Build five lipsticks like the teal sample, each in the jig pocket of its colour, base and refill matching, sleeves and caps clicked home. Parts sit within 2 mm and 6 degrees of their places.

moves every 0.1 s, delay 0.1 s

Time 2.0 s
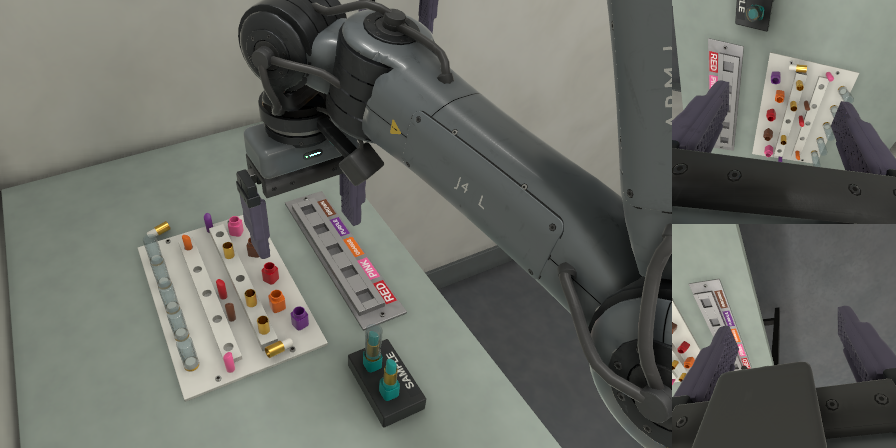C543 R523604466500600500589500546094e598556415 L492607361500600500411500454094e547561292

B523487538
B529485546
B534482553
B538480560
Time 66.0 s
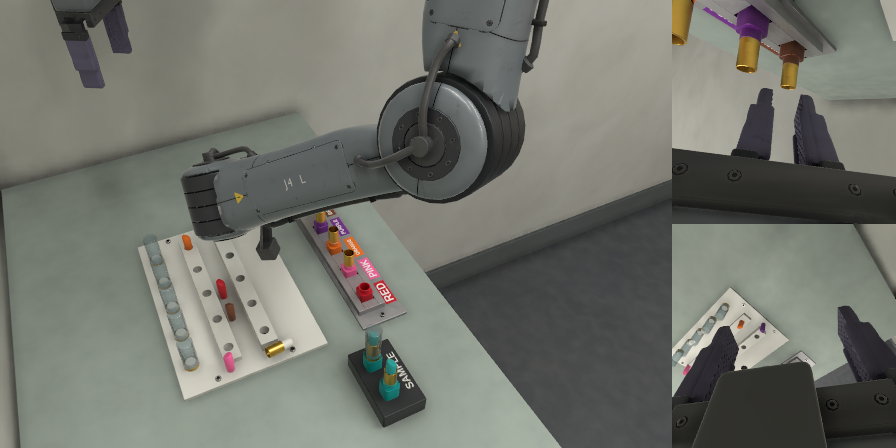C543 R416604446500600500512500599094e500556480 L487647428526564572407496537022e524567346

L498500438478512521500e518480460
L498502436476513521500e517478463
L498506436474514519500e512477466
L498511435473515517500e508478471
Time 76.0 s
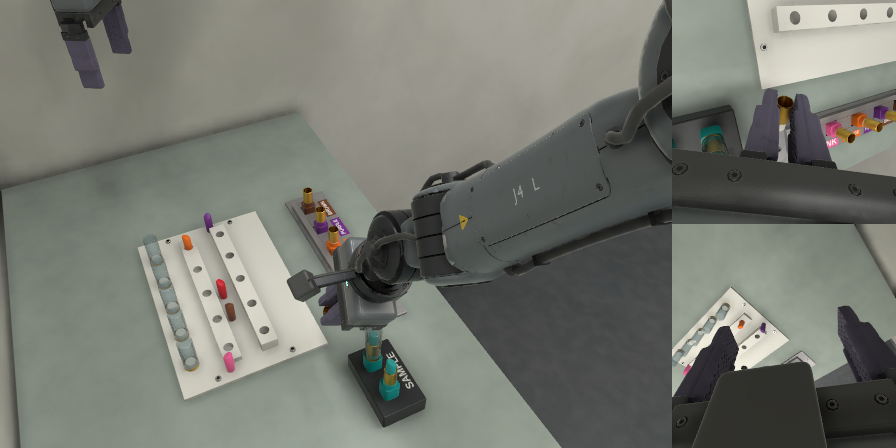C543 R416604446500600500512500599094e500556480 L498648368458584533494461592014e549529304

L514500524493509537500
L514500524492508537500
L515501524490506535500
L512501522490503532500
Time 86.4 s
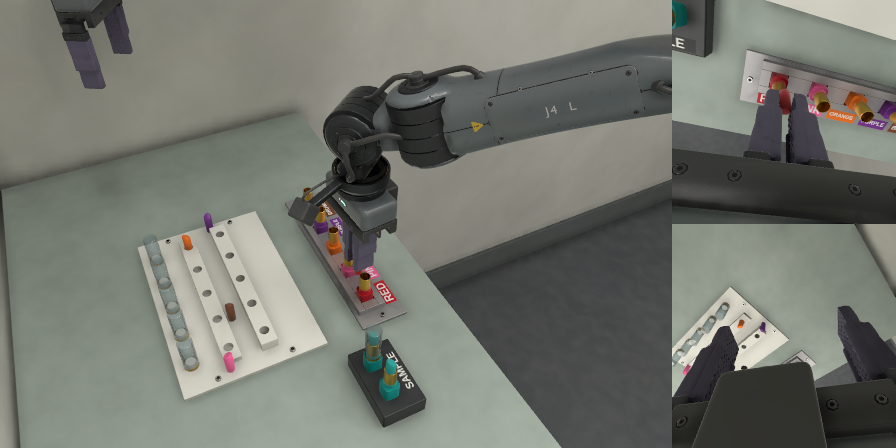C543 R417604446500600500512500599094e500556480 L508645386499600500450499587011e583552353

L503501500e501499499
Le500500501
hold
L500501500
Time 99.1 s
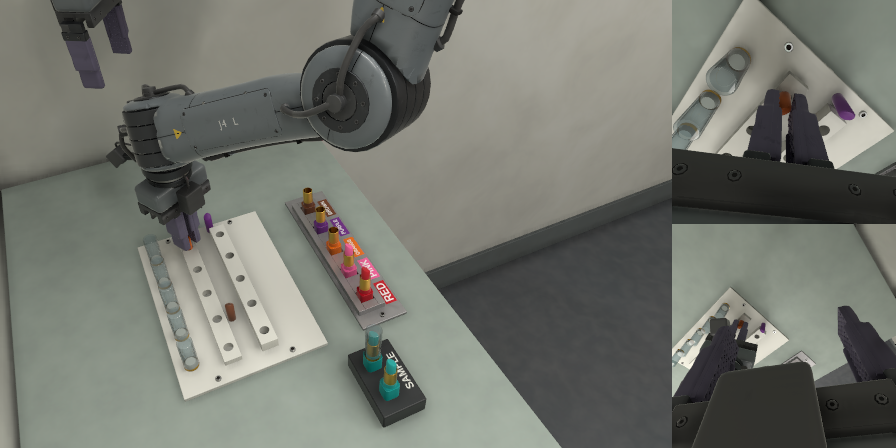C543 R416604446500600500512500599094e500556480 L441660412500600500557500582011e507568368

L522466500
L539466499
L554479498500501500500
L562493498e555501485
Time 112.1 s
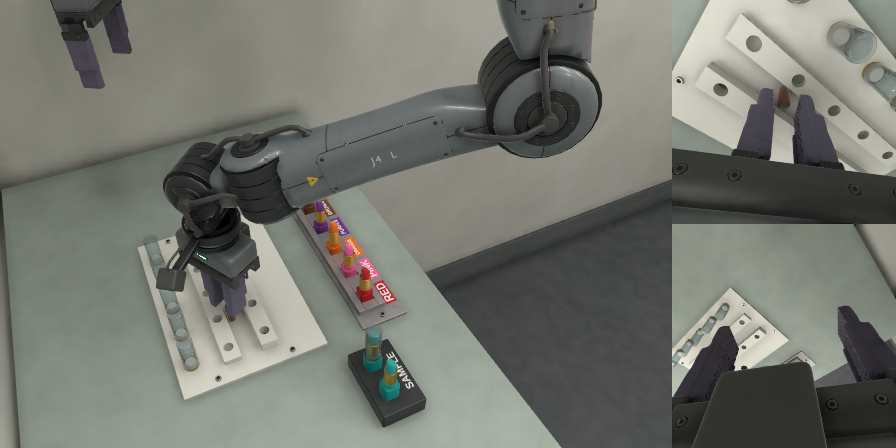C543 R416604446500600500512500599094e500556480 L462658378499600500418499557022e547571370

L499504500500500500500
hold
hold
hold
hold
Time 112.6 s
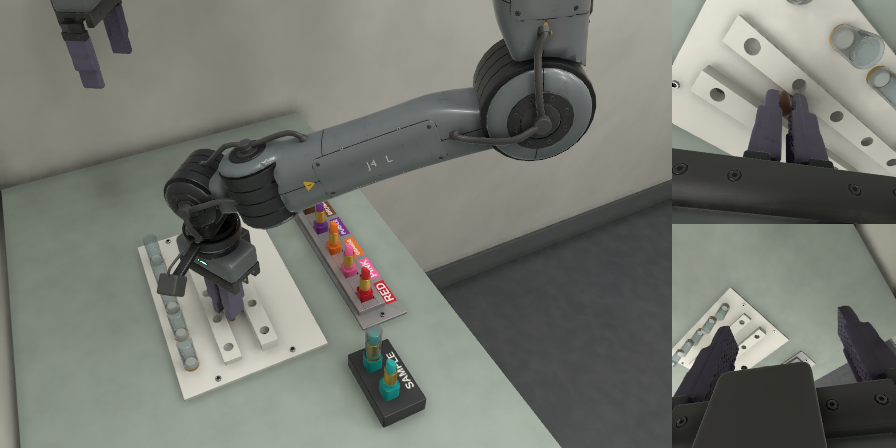C543 R416604446500600500512500599094e500556480 L462660378499600500418500557011e545571369

L501487502500501500500
L503473506500503500500
L508466517500510500500
L513466529500518500500
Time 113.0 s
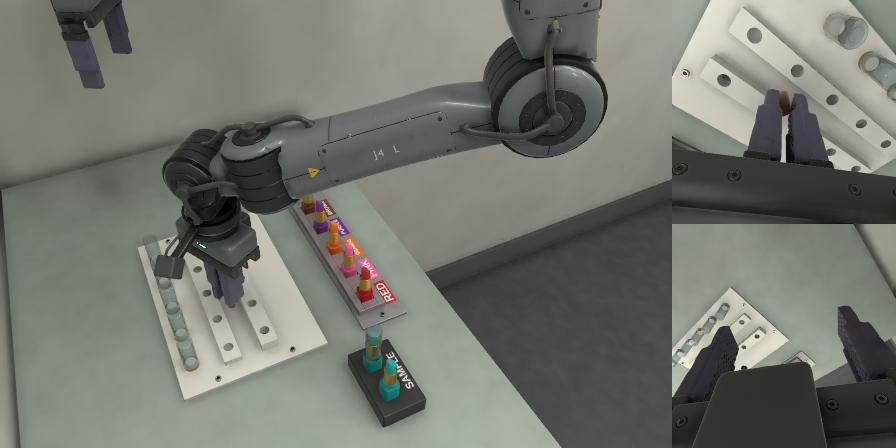C543 R416604446500600500512500599094e500556480 L463652380499600500420499561011e548571369

L517478540500524500500
L520493547500529499500
L522500550500531499500
L522500551500531500500
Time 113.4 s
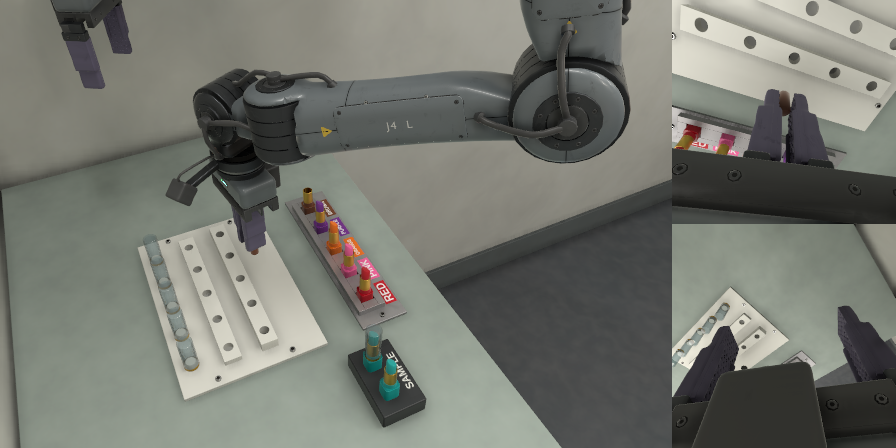C543 R416604446500600500512500599094e500556480 L471644398500600500450500586011e552569365

L522500551500530500500
L522501551501530499500
L521501549501530499500
L520501545500528500500
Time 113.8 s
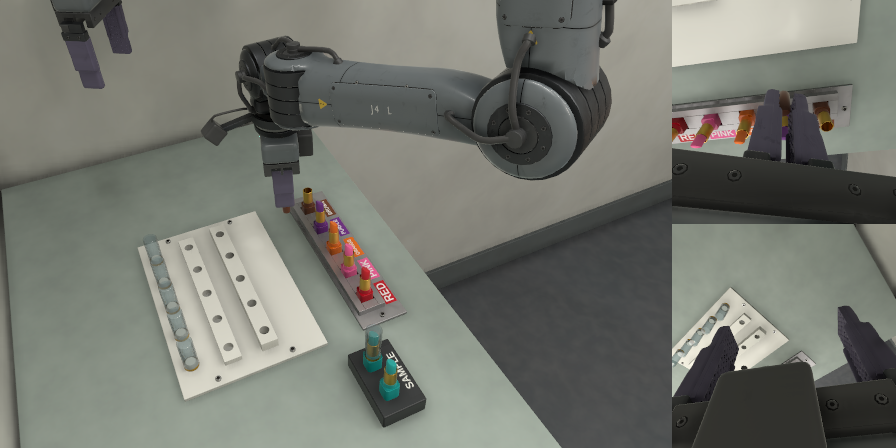C543 R416604446500600500512500599094e500556480 L481644420500600500494500600011e545570360

L515503533500520500500
L509505521501513499500
L504504510e499501505
L501501503500501500500e502500502
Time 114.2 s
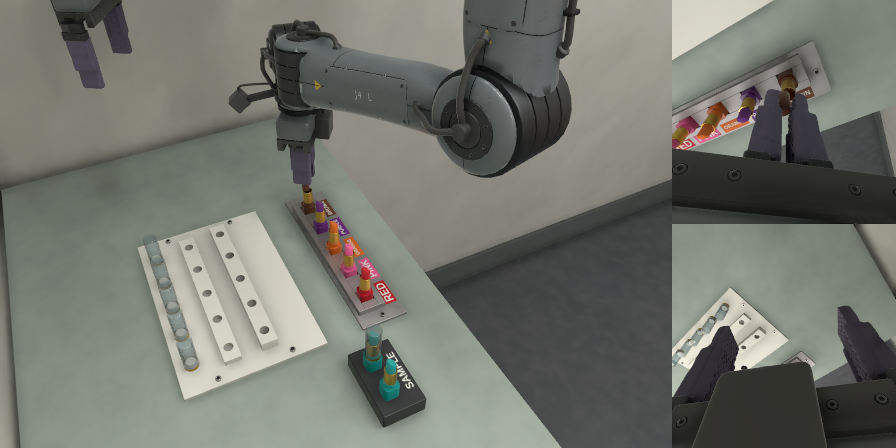C543 R416604446500600500512500599094e500556480 L487646433500600500521500598011e537571362

hold
hold
L500501500
L501501501
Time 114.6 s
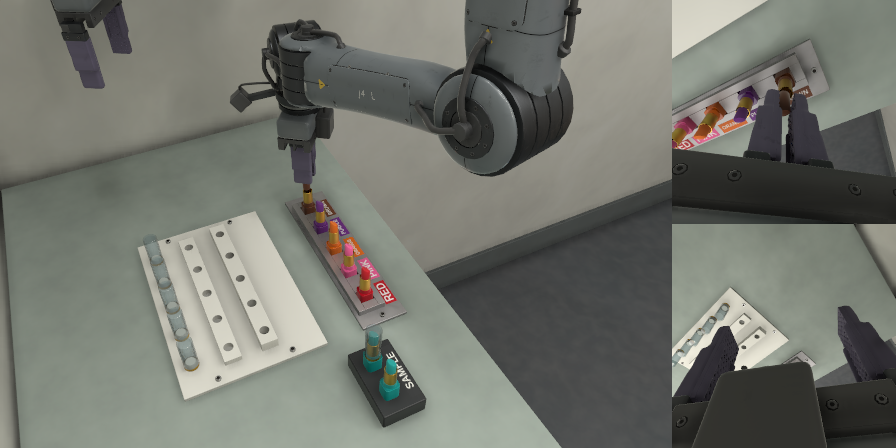C543 R416604446500600500512500599094e500556480 L487646433500600500521500598011e537571362

L501502501
L501503500
L500507500
L500511500
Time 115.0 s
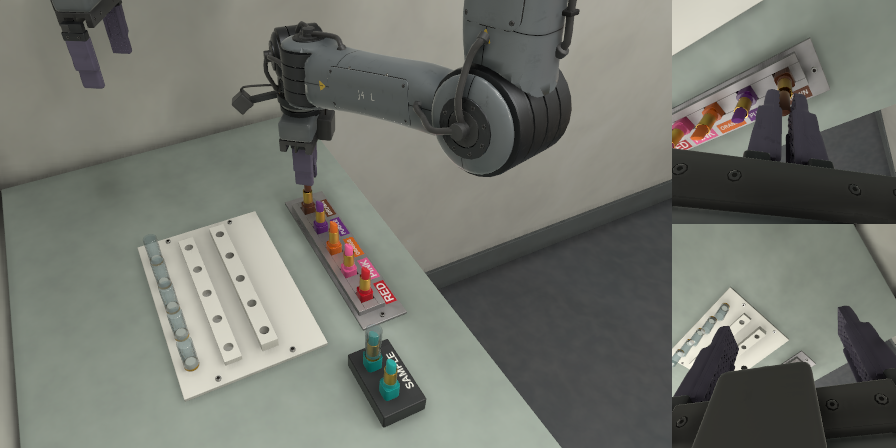C543 R416604446500600500512500599094e500556480 L488647434500600500521500598011e537571362

L500511500
L500508500
L500505500
hold
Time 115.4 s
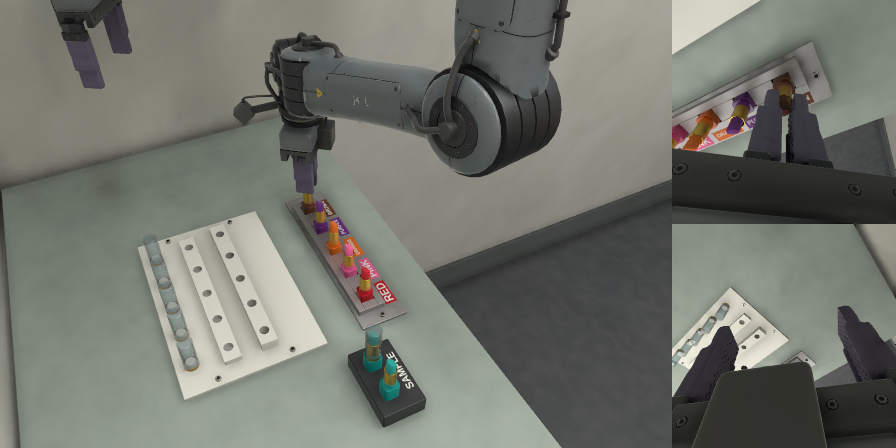C543 R416604446500600500512500599094e500556480 L487651434500600500521500598011e534571362

hold
L500499500500500500507
hold
L500500500
hold
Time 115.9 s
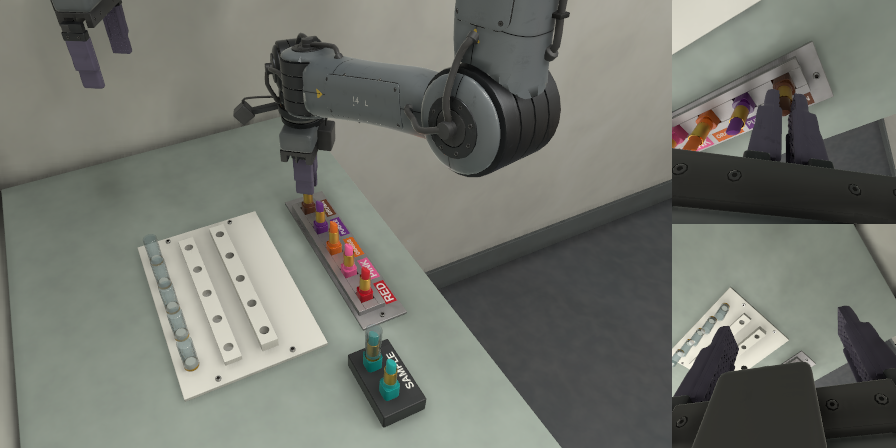C543 R416604446500600500512500599094e500556480 L487651434500600500521500598011e534571362

hold
hold
hold
hold
L500489500
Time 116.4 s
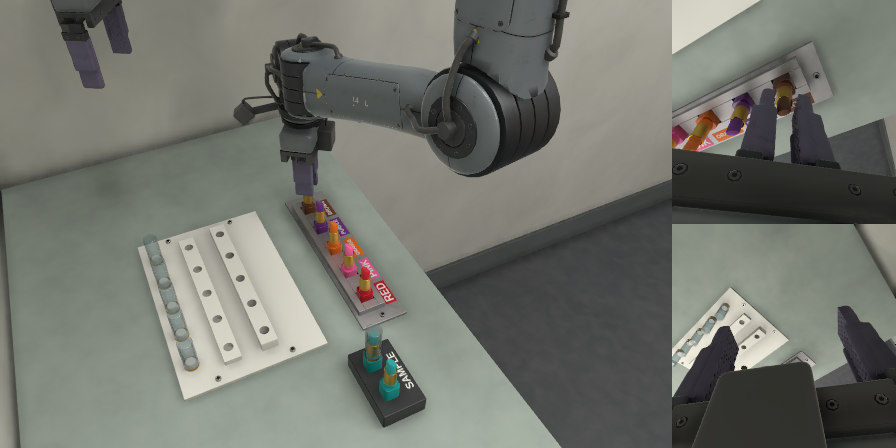C543 R416604446500600500512500599094e500556480 L487652434500600500521500598018e534571362

L498479500500500500512
L492483496
L482491491500499500500
L466497484500498500500
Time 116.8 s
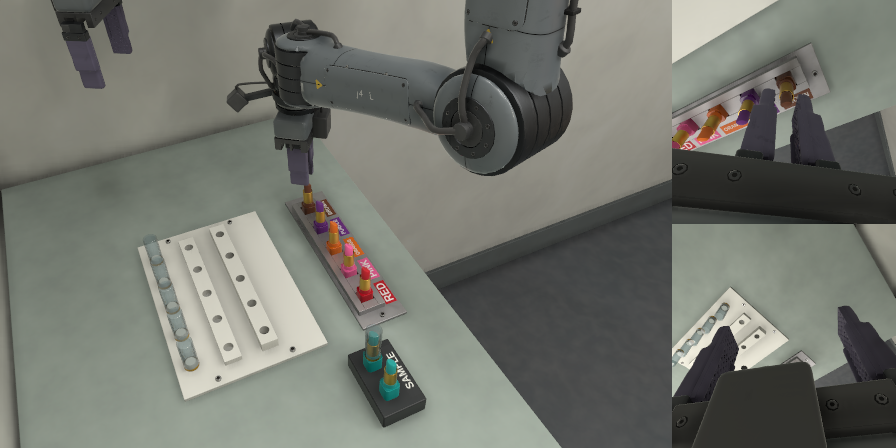C543 R417604446500600500512500599094e500556480 L485645432500600500521500598022e537571363

L453500477500497500500
L445500473500496500500
L442499472500496500500
L442499472500496500500
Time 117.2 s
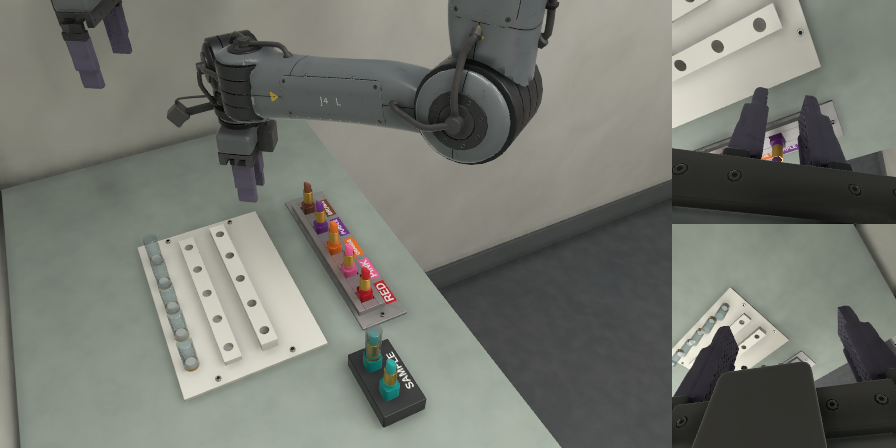C543 R416604446500600500512500599094e500556480 L464645422500600500516500599030e533572368

L442500472500496500500e466498511
L444502473500497501500e463495507
L449503475500497501500
L461505480
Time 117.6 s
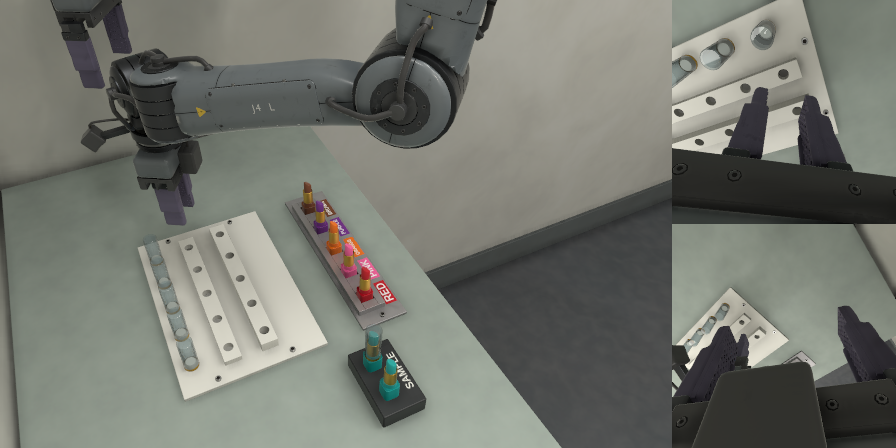C543 R416604446500600500512500599094e500556480 L438645411500600501511499599030e518571374

L476507488500498500500
L490505495
hold
L500500499
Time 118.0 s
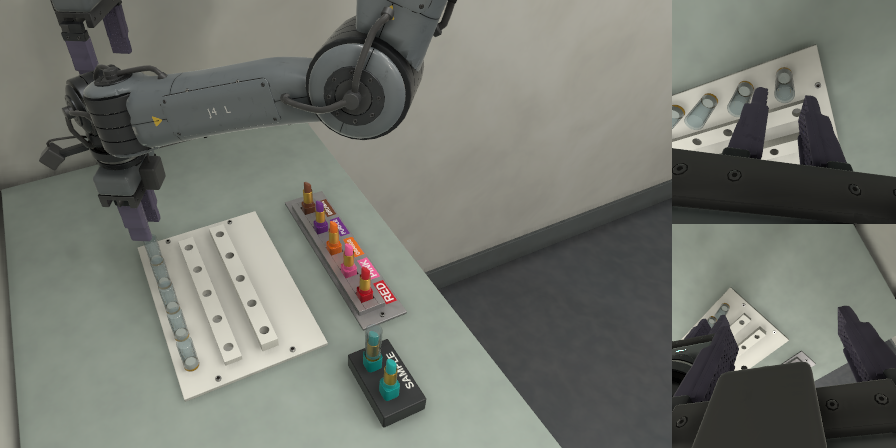C543 R416604446500600500512500599094e500556480 L429647406500600501508499600030e507568374

hold
L500502500
L500512501
L500522501
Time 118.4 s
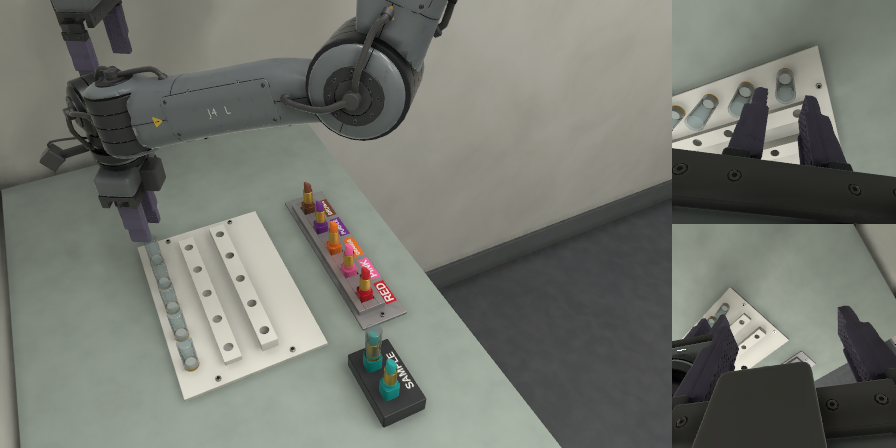C543 R416604446500600500512500599094e500556480 L429649406500600501508499600030e507568374

L500524499499500501500
L500520500499500501470
L500512500
L499505501
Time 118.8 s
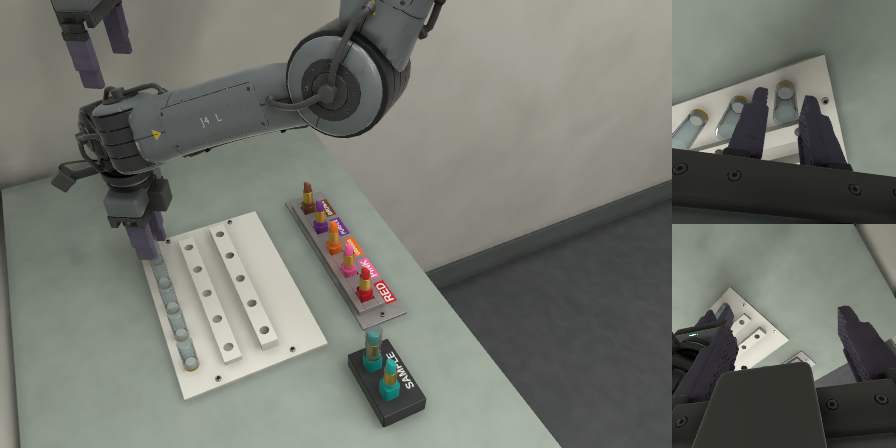C543 R417604446500600500512500599094e500556480 L429658406499600500509500600030e503567372

L500502500
hold
hold
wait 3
L502487501
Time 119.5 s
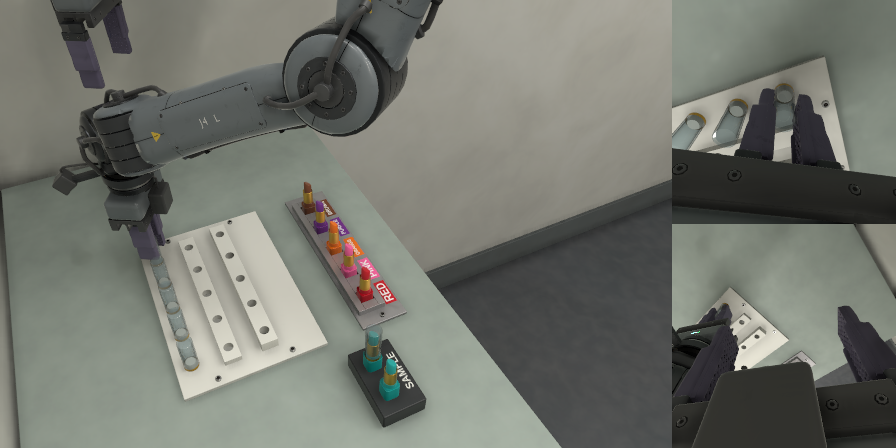C543 R416604446500600500512500599094e500556480 L429659406499600500509500600019e503567373

L506473503
L518461509
L530455515
L542467520
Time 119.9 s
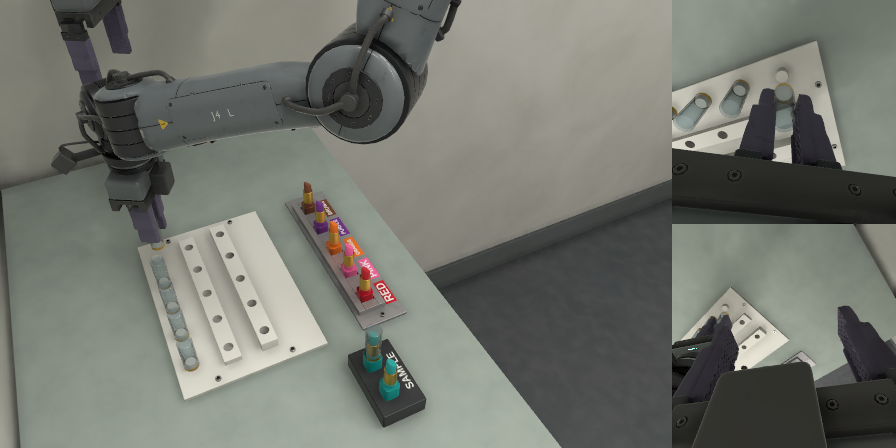C543 R416604446500600500512500599094e500556480 L432648408499600500509500600019e510569372

L550485523500500499500
L554496526
L554499526
L553500526
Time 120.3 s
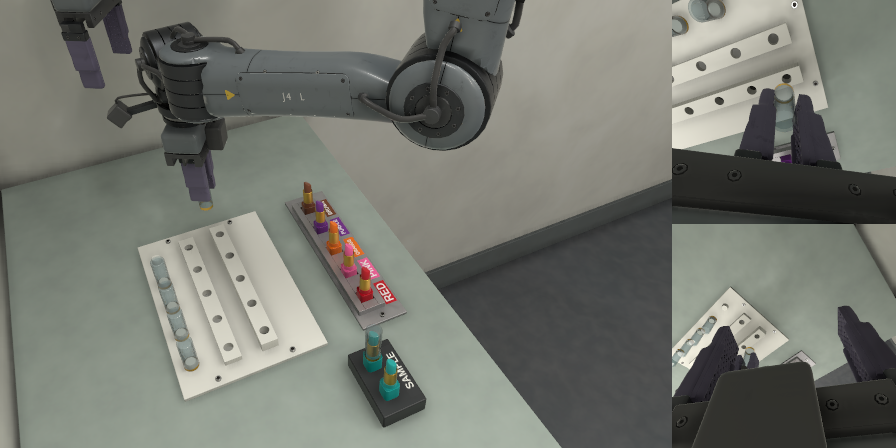C543 R416604446500600500512500599094e500556480 L453639418499600500508500600019e528572374

L552501526
L551501525
L547501522
L536503517
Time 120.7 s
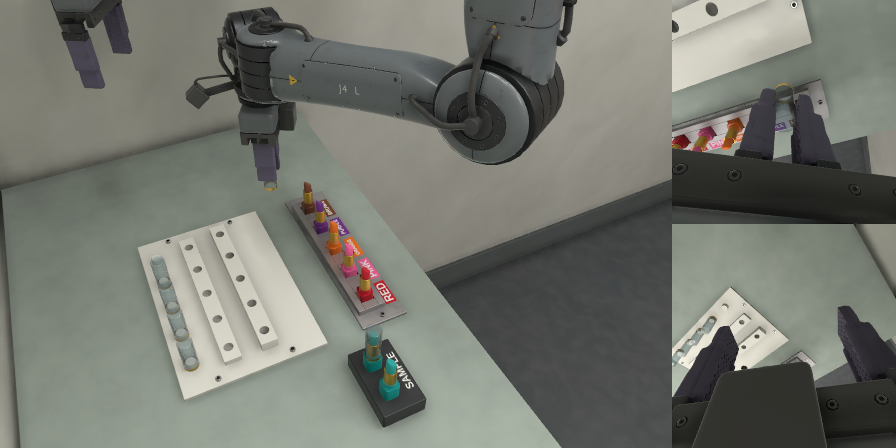C543 R416604446500600500512500599094e500556480 L476639429499600500508500600019e538572367

L522505511
L509503505
L502501501
hold
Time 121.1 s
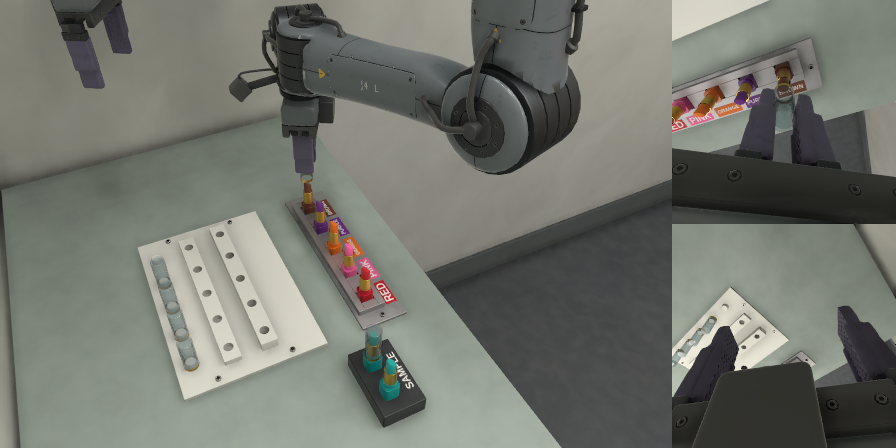C543 R416604446500600500512500599094e500556480 L488640434499600500508500600019e539571363

hold
hold
L500504500500500499500
L500508499e502500500
L500511500
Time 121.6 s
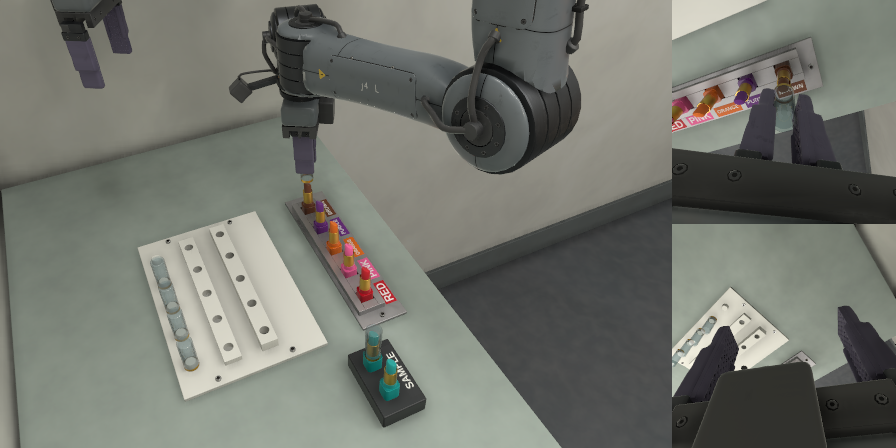C543 R416604446500600500512500599094e500556480 L488641434500600500508500600019e539571363

L501514500
L499514499
L499514500
L500515500
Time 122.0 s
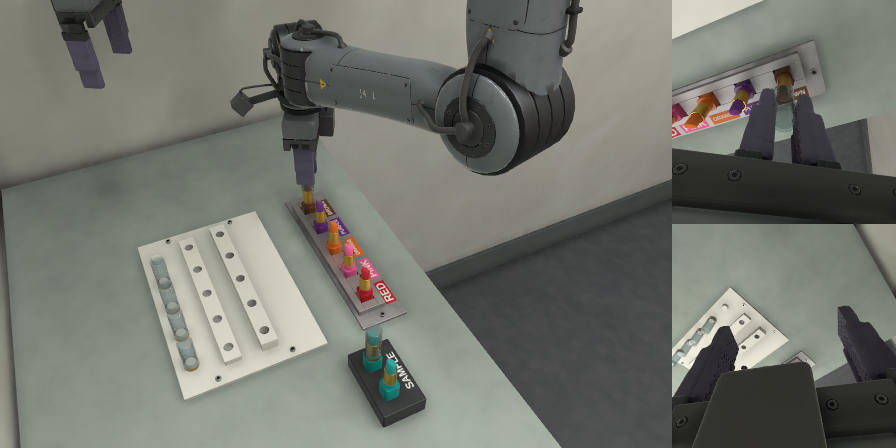C543 R416604446500600500512500599094e500556480 L488647433500600500509500600019e537571362

L500515500
L500514500
L500512500
L500509500
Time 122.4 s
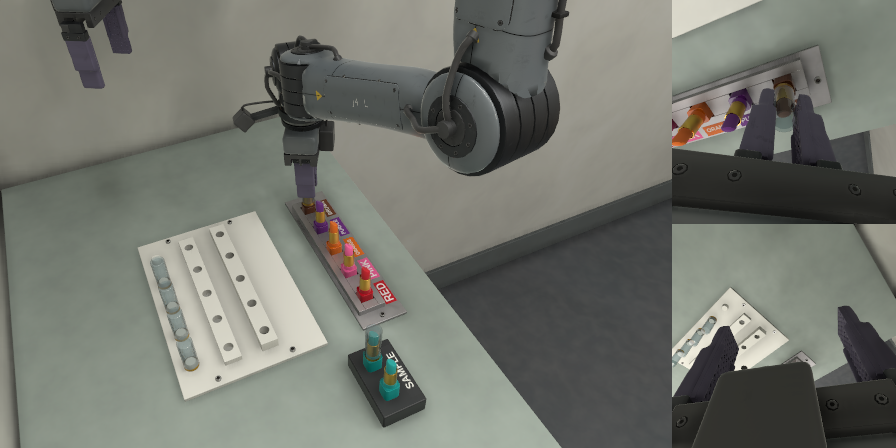C543 R416604446500600500512500599094e500556480 L488653434500600500508500600019e534571362

L500511500
L501512500
hold
hold
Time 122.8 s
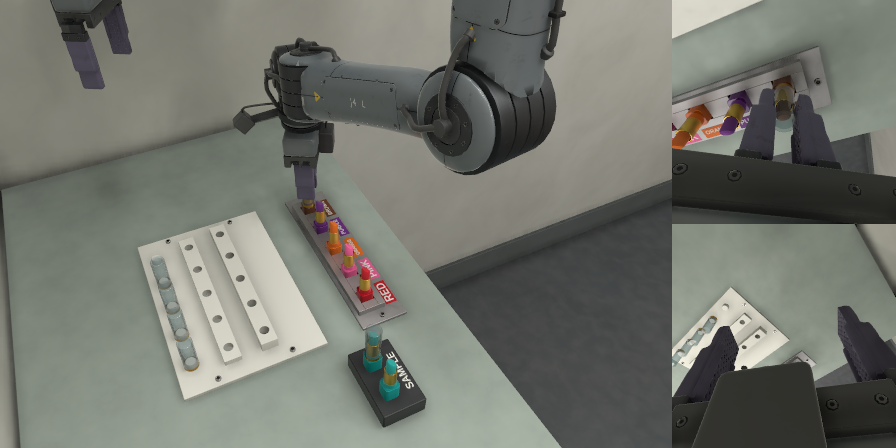C543 R416604446500600500512500599094e500556480 L487653434500600500509500600019e533571362

L501506500501500500511
L501502500
L501500500500500500500
hold
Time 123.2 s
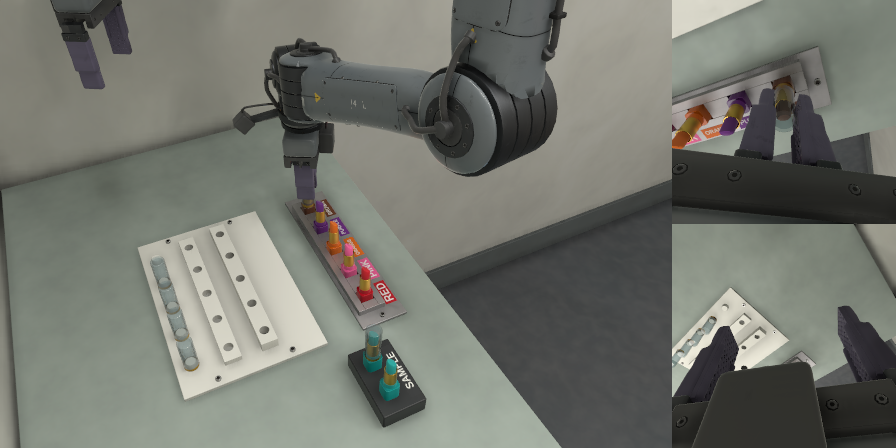C543 R416604446500600500512500599094e500556480 L487653434500600500509500600019e534571362

hold
hold
hold
hold
L500487500
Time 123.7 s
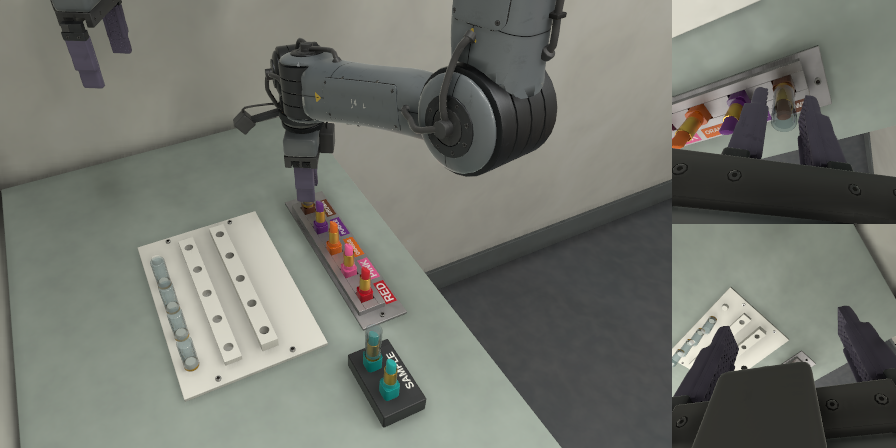C543 R416604446500600500512500599094e500556480 L488653434500600500509500600030e533571362

L499473499
L493460495
L483455488
L468468476
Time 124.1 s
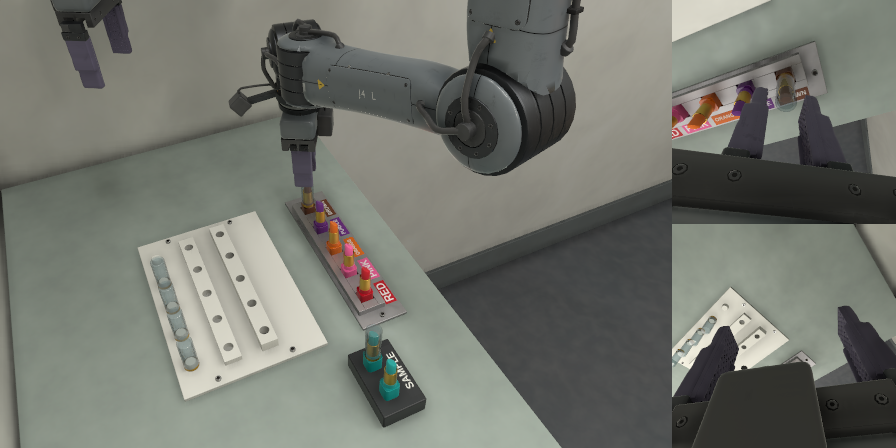C543 R416604446500600500512500599094e500556480 L486642433500600500509500600030e539571363

L456486466
L449497461
L447502461
L447509461
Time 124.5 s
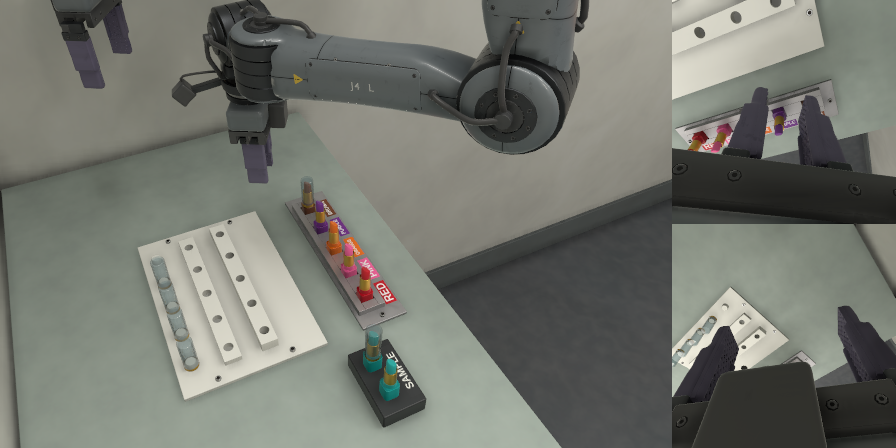C543 R416604446500600500512500599094e500556480 L469634419501600500509500600030e542572373

L447517460
L449524461500500501500e461499488
L454526465
L467521474
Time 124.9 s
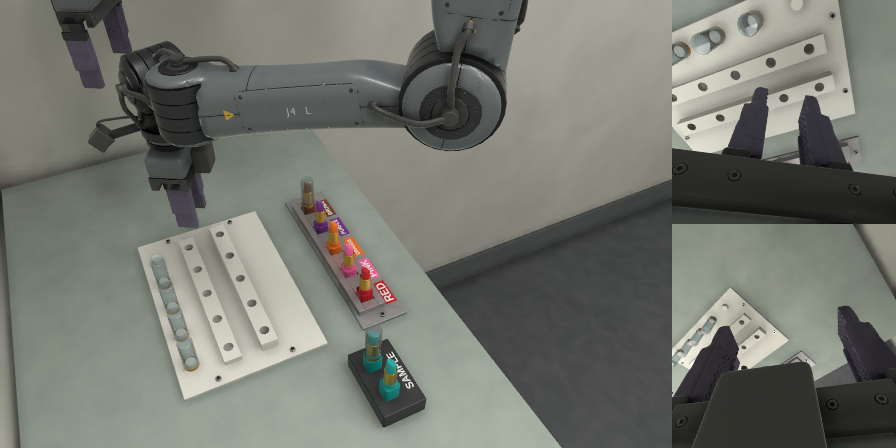C543 R416604446500600500512500599094e500556480 L445641402501600501509499600030e526572374

L478513483
L490507492
hold
hold
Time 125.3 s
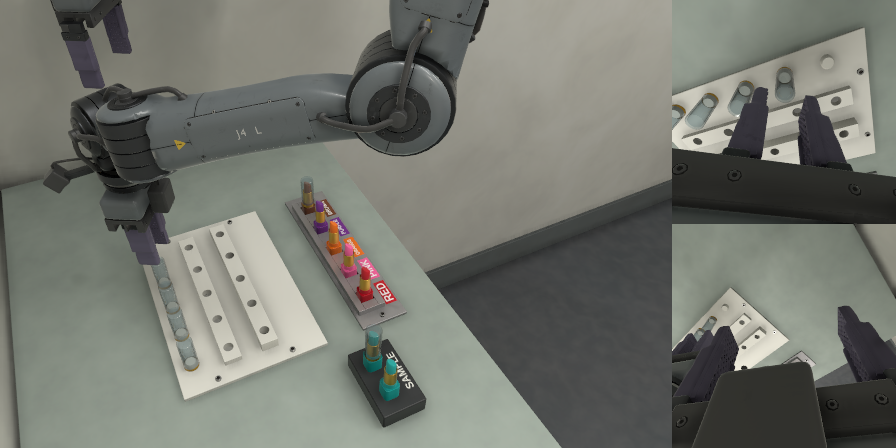C543 R416604446500600500512500599094e500556480 L434648394500600500509499600030e516570370

hold
L500512500
L499523500
L500524500
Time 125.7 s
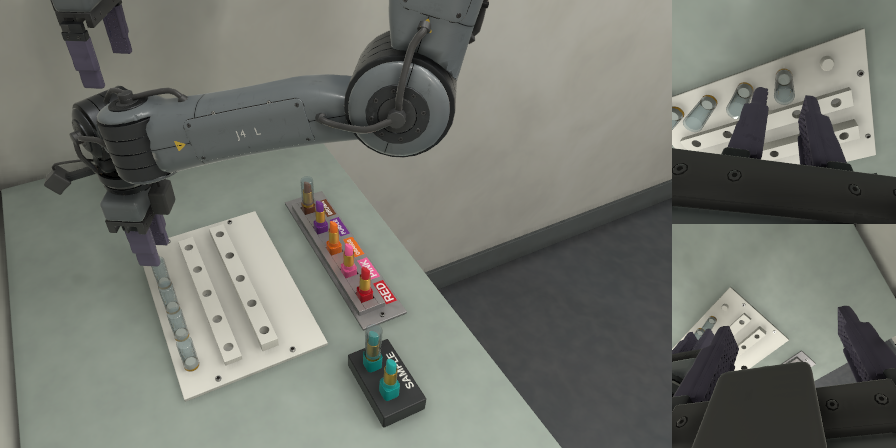C543 R416604446500600500512500599094e500556480 L435650395500600501509499600030e515570369

L500519501500500501470
L500513500
L500507499
hold
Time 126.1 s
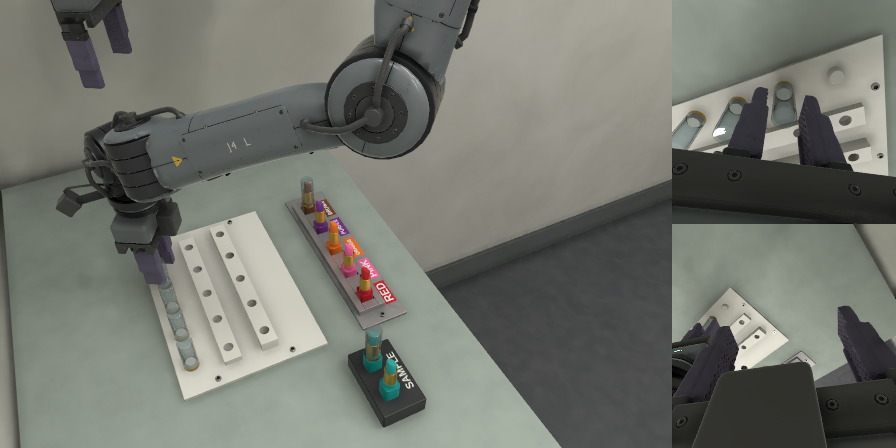C543 R416604446500600500512500599094e500556480 L435658394500600500509500600030e511569367

L500500501
hold
hold
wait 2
L502487501
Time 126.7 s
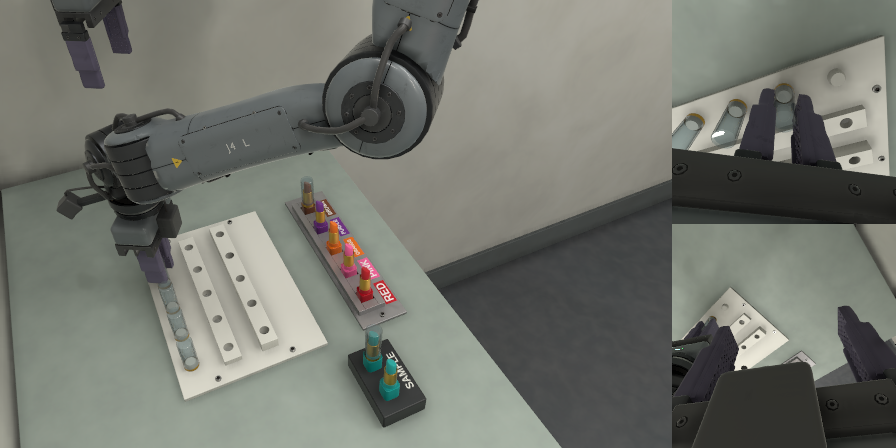C543 R416604446500600500512500599094e500556480 L434659395499600500509500600019e511569367

L506473503
L518461509e531508512
L530455515e543508520
L543468520
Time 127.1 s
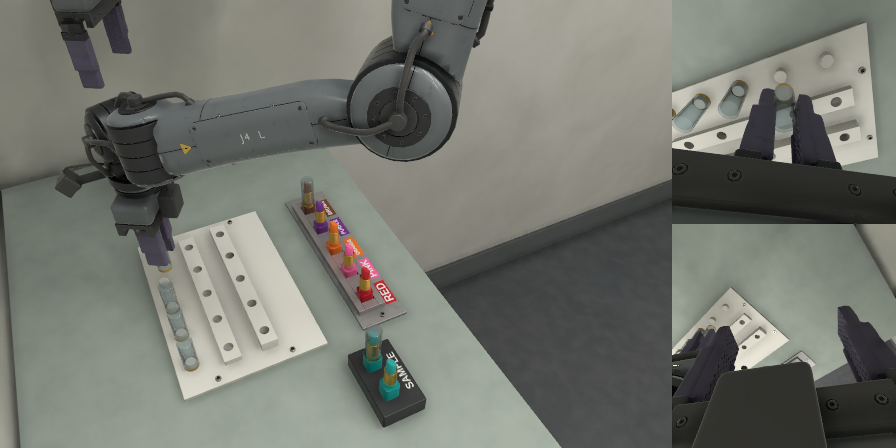C543 R416604446500600500512500599094e500556480 L438648396499600501509500600019e519571369

L550485523
L553495524
L553499525
L553501526
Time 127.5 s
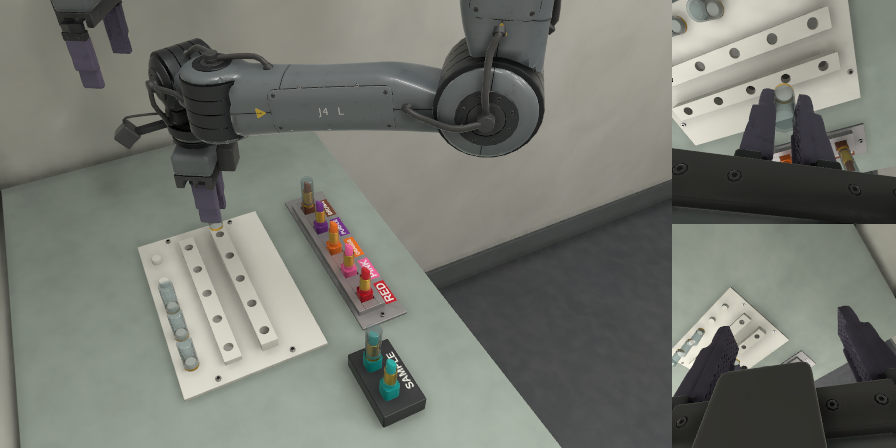C543 R416604446500600500512500599094e500556480 L459639406499600500509500600019e538572371

L553501526
L551501524
L547501522
L535503517
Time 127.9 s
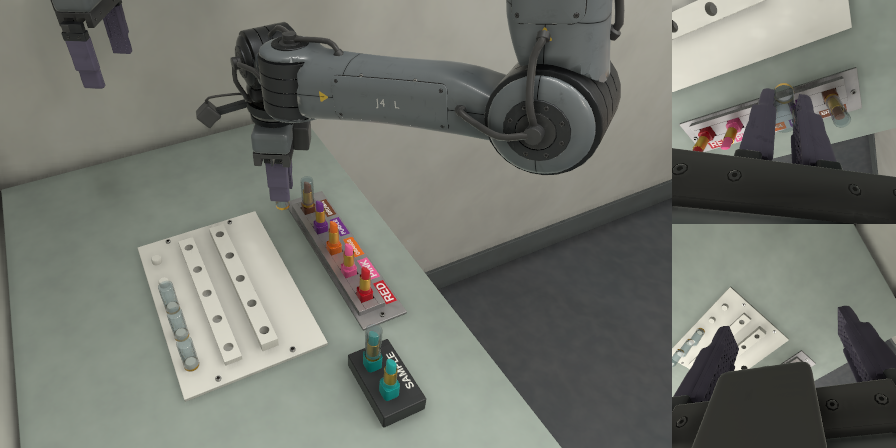C543 R417604446500600500512500599094e500556480 L482639417499600500509500600019e548569360

L522505511500500499500
L509504505
hold
L500500500
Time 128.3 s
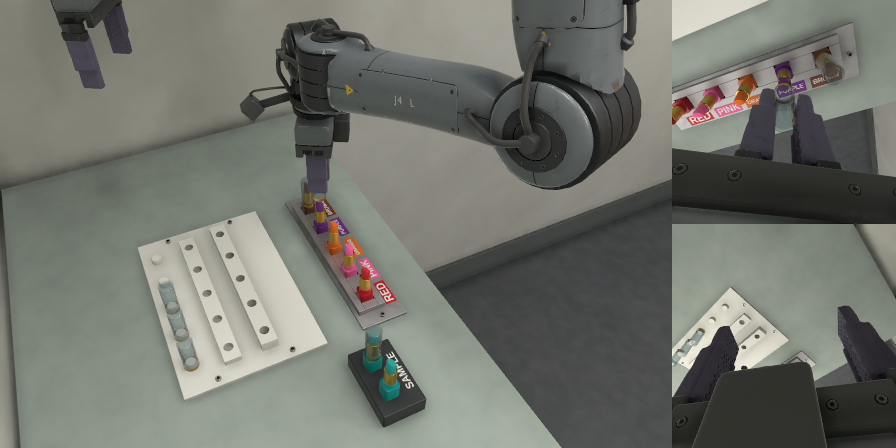C543 R416604446500600500512500599094e500556480 L493640422500600500509500600019e548568354

hold
L500501500
L500504499
L500507499
L500511499
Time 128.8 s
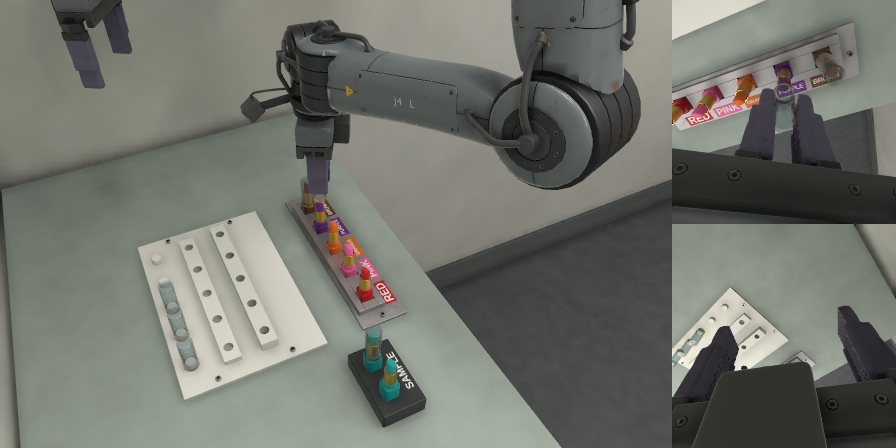C543 R416604446500600500512500599094e500556480 L493641422500600500509500600019e547568354

L500514500
L500515500
L499514500
L500515500
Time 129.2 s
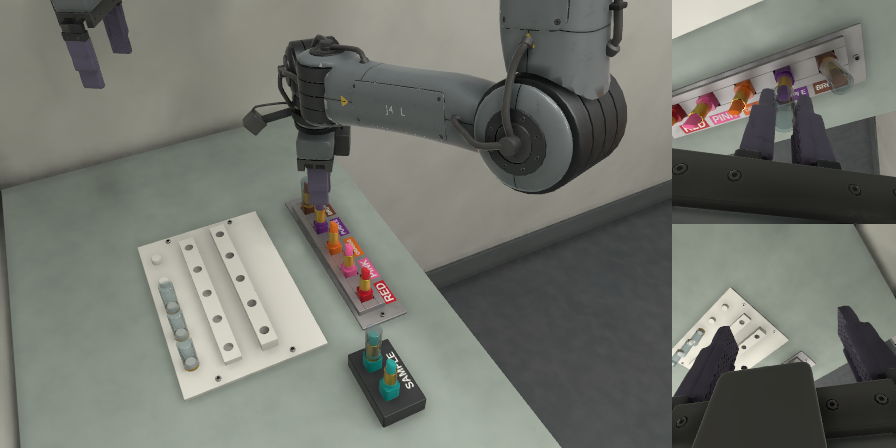C543 R416604446500600500512500599094e500556480 L493647422500600500509500600019e543568352

L500516500e496501501
L500514499e497501501
L501511500
L499509499
